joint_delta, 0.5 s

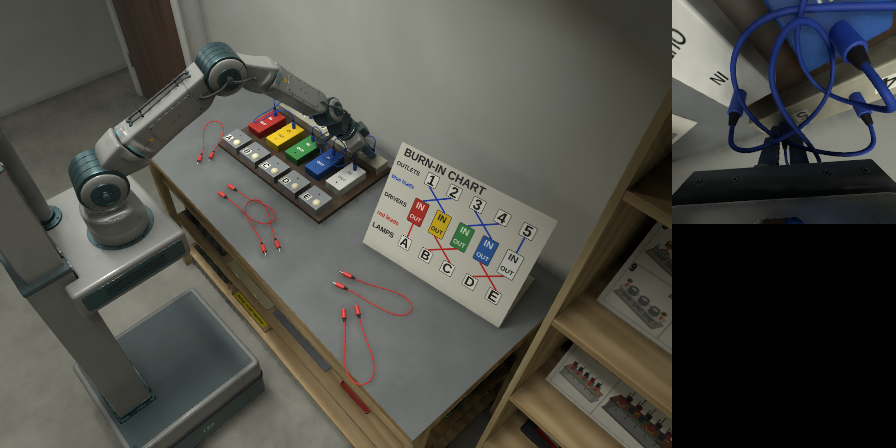R joints 12 56 0 80 -45 12 57, 771 -189 68, 53 -27 -81, 46 89 0, 11. Torso joints 539. Base. Camera -138 -1042 1164, 44 49 -75, 74 -67 -1

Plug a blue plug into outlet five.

R508502511496502507492515 B500500500
